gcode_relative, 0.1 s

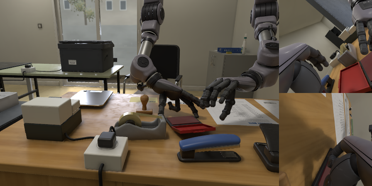R 385 -2 10, 53 37 -76, -62 78 -6, 66, tips 14 4 124, 22 42 63, 5 126 121, -20 145 97, -45 123 84. L 432 127 77, 56 -28 -78, -51 62 -59, 63, tips 15 -8 124, 24 -86 126, 5 -86 125, -14 -86 122, -36 -86 109. Camera 1015 158 283, -87 -41 -28, -43 90 0

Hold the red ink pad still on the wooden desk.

T1 G91 G1 X0.0 Y0.0 Z0.0 A0.0 B0.0 C0.0 S50.4
T1 M100 (middle) 0.0 -2.1 0.3
T2 G91 G1 X0.0 Y0.0 Z0.0 A0.0 B0.0 C0.0 S63.6
